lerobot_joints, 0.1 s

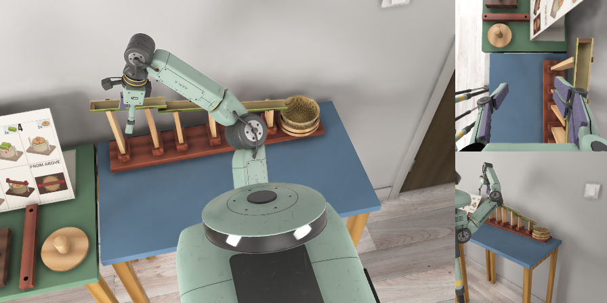R joints 14 124 -59 65 -59 111 -18, 643 280 351, 1 33 -95, 100 0 1, 82. Torso joints 618. Base. Camera -315 126 1341, 61 -8 -79, -19 -98 -5
{"j1.pos": 14.4, "j2.pos": 123.9, "j3.pos": -58.8, "j4.pos": 64.9, "j5.pos": -59.0, "j6.pos": 110.5, "j7.pos": -17.7, "grip.pos": 69, "t1.pos": 618.1, "forward.pos": 0.0, "left.pos": 0.0, "turn_left.pos": 0.0}

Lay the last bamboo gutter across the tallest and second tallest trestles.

{"j1.pos": 14.7, "j2.pos": 123.7, "j3.pos": -58.2, "j4.pos": 67.5, "j5.pos": -58.2, "j6.pos": 111.4, "j7.pos": -15.7, "grip.pos": 69, "t1.pos": 618.1, "forward.pos": 0.0, "left.pos": 0.0, "turn_left.pos": 0.0}
